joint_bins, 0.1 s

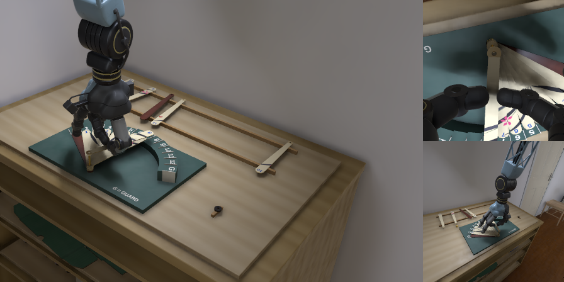R joints 19 39 13 127 -18 14 -70, 571 -50 853, 4 7 -100, 19 98 7, 8, tips 0 -17 158, 30 95 176, 0 14 160, -30 94 176. Torso joints 559. Camera -65 -796 1472, 69 49 -52, 61 -79 7

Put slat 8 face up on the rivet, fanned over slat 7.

128 129 128 128 128 127 128 0 128 128 128 128 128 128 128 128 128 128 128 128 128
